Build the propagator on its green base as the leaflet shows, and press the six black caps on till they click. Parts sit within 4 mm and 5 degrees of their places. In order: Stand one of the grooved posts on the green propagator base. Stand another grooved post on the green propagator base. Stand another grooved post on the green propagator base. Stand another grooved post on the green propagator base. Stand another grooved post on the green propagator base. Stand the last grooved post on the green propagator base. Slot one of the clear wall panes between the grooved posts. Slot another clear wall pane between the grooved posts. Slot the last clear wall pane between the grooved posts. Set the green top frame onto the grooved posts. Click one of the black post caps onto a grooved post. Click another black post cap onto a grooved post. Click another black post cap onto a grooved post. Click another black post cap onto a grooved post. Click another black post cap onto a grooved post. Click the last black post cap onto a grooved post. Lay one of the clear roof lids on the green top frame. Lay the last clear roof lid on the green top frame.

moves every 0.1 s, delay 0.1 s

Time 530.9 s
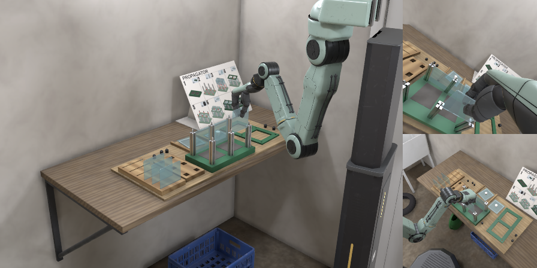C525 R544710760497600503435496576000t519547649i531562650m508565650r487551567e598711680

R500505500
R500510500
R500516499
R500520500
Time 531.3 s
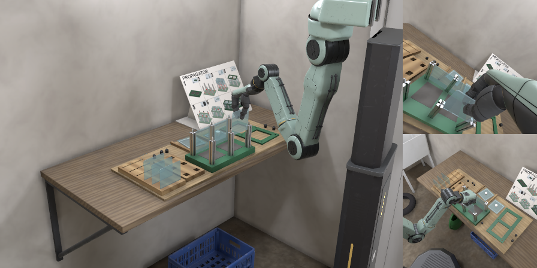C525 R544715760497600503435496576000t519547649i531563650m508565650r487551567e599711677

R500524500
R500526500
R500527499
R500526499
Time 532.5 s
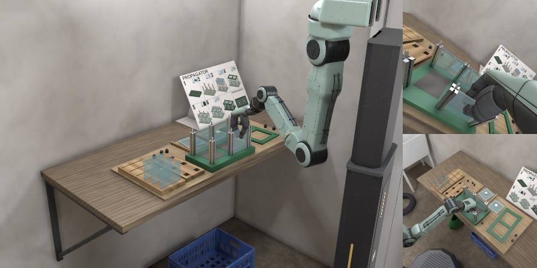C525 R544736760497600503435495576001t519545649i531564650m508566650r487551567e604713667

R500501500i500501500m500501500
Rt500497500i500503500m500503500
Rt500493500i500508500m500506500r500499503
Rt500494500i500508500m500506500r500497507
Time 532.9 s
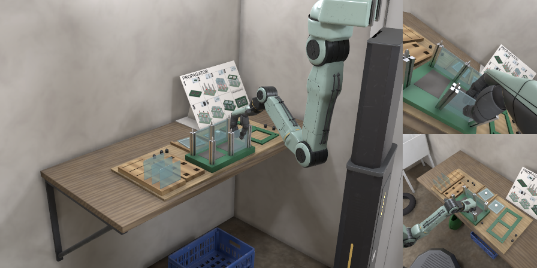C525 R544737760497600503435496576008t519541649i531568650m508569650r487551568e604713666

Rt500498500r500497508
R500499500r500499507
R500494500r500500505
R500487500
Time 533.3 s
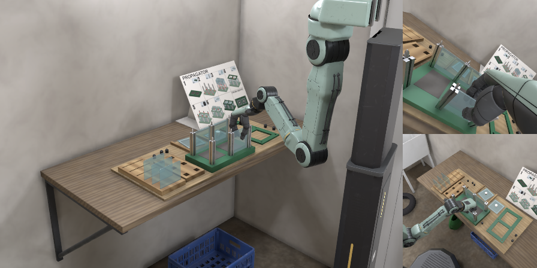C525 R544736760497600503435496576015t519539649i531573650m508573650r487548577e604713666

R500478500
R499470499r500500501
R492465495
R482465490
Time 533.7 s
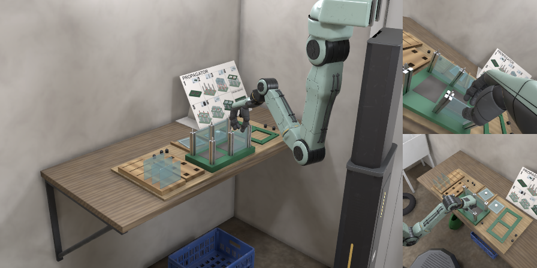C525 R543723759497600504435495576015t519539649i531573650m508573650r487548580e601712671

R469476483499499499500
R459490476
R455500472499498499500
R455504472
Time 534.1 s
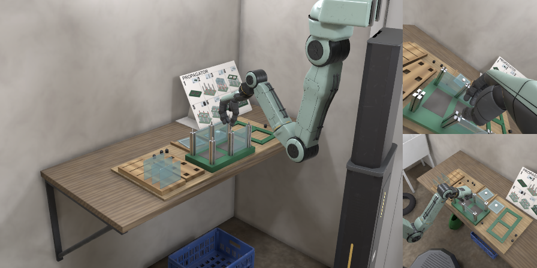C525 R526717749498600503434497575015t519539649i531573650m508573650r487548580e595711674

R455504473
R455505473499499501500
R456505473499498500500
R455505473
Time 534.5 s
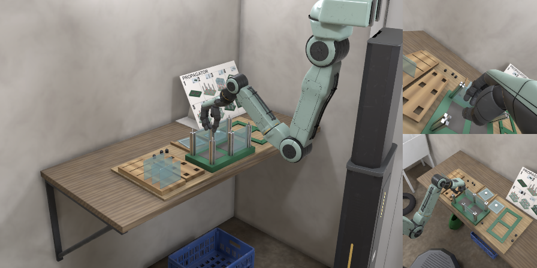C525 R506719737499600502433498574015t519539649i531573650m508573650r487548580e588710674

R455505473
R455504473499499501500
R456504473499498501500
R456505473
